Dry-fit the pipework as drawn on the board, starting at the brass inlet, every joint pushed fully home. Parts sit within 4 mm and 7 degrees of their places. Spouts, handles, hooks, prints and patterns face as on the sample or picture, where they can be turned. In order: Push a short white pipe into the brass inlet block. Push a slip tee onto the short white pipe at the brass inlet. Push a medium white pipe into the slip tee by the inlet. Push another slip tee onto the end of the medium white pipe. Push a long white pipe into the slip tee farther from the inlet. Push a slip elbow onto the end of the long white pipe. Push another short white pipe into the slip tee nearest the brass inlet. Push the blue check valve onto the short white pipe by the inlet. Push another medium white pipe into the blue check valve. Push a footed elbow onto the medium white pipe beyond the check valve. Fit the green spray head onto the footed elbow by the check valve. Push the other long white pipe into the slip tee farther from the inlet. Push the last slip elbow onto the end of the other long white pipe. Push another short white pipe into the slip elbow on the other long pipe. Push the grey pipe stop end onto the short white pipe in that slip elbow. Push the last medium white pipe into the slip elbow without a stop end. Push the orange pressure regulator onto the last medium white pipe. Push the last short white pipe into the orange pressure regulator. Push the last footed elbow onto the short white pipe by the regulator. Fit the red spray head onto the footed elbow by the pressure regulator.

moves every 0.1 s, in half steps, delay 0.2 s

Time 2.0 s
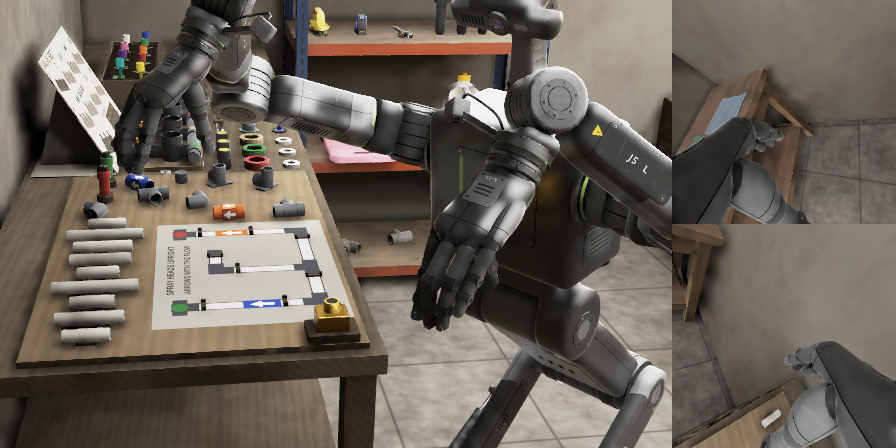C523 R448599533500600501430500429096t515488623i521606624m504606625r487607622l472604602e464596619 L536613465500600501570500571096t515512623i521394624m504394625r487393622l472396602e618607483

B510505510
hold
hold
hold
hold
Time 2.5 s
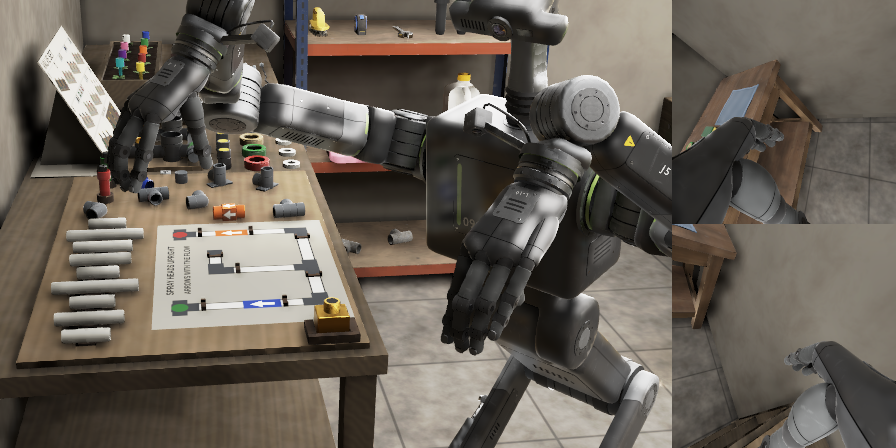C523 R450598521500600500433500425096t515488623i521606624m504606625r487607622l472604602e461596603 L540612456500600500567500574096t515512623i521394624m504394625r487393622l472396602e623607475

hold
hold
hold
hold
hold
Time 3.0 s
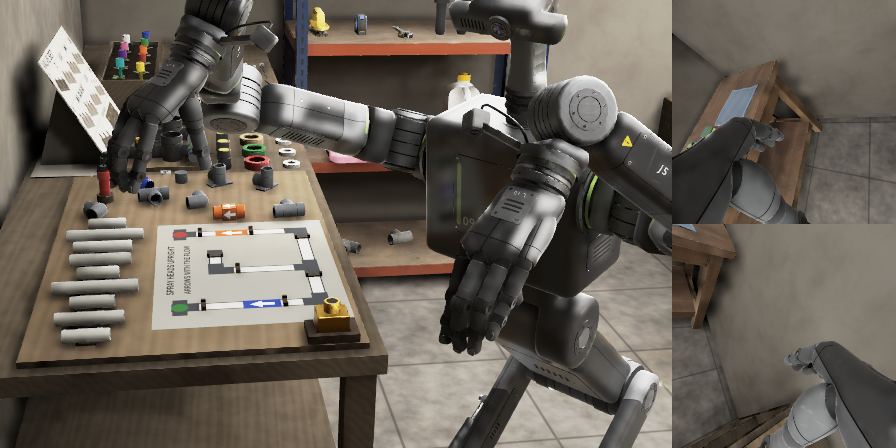C523 R449599520500600501433500425096t515488623i521606624m504606625r487607622l472604602e461596603 L540613456500600500567500574096t515512623i521394624m504394625r487393622l472396602e622607476

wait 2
Lr500502500
Li501500500m501500500r500520501l501508504
Li502500500r501552487l503537506
Li502500500m502500500r502562458l507561486
Lr502542447l506554460
